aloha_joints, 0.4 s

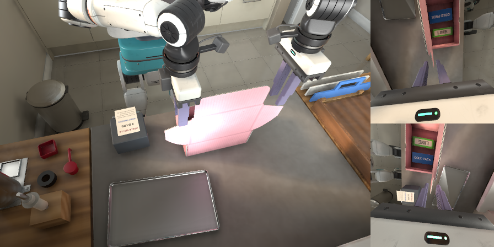R joints 118 -8 -108 36 -56 101 -48, 546 9 1019, 0 0 -100, 100 2 0, 26. L joints -50 146 57 66 122 -96 -64, 540 291 1021, 1 1 -100, -100 -2 -1, 26. Torso joints 248. Base. Camera 867 -68 1473, -54 15 -83, 24 97 2
[-0.869, 2.555, 0.989, 1.158, 2.137, -1.670, -1.125, 0.21, 2.065, -0.142, -1.880, 0.630, -0.981, 1.757, -0.837, 0.20, 0.248, 0.000, 0.000, 0.000]

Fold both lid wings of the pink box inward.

[-0.923, 2.508, 0.957, 1.277, 2.103, -1.548, -1.068, 0.00, 2.006, -0.068, -1.898, 0.820, -1.015, 1.628, -0.759, 0.00, 0.248, 0.000, 0.000, 0.000]
